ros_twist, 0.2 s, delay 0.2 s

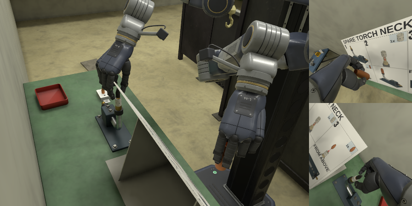R 509 -68 187, 0 0 -100, 89 45 0, 13, tips 15 28 125, 15 67 126, 6 44 74, -10 41 66, -21 39 59. L 402 268 206, 0 0 -100, -77 -64 0, 17, tips 16 -30 124, 24 -62 126, 6 -61 126, -10 -43 56, -22 -42 51. Base. Camera 720 545 607, -39 -72 -58, -89 45 4

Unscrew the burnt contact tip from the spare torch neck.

right_twist: {linear: {x: 0.003, y: 0.000, z: -0.004}, angular: {x: -0.02, y: 0.00, z: -2.02}}
right_gripper: {position: 0.013}
right_thumb: {thumb_x: 0.000, thumb_y: 0.000, thumb_z: 0.000}
right_index: {index_x: 0.000, index_y: 0.000, index_z: 0.000}
right_middle: {middle_x: 0.000, middle_y: 0.000, middle_z: 0.000}
right_ring: {ring_x: 0.000, ring_y: 0.000, ring_z: 0.000}
right_little: {little_x: 0.000, little_y: 0.000, little_z: 0.000}
left_twist: {linear: {x: 0.000, y: 0.000, z: 0.000}, angular: {x: 0.00, y: 0.00, z: 0.00}}
left_gripper: {position: 0.002}
left_thumb: {thumb_x: 0.000, thumb_y: 0.000, thumb_z: 0.000}
left_index: {index_x: 0.000, index_y: 0.000, index_z: 0.000}
left_middle: {middle_x: 0.000, middle_y: 0.000, middle_z: 0.000}
left_ring: {ring_x: 0.000, ring_y: 0.000, ring_z: 0.000}
left_little: {little_x: 0.000, little_y: 0.000, little_z: 0.000}
cmd_vel: {linear: {x: 0.000, y: 0.000}, angular: {z: 0.00}}
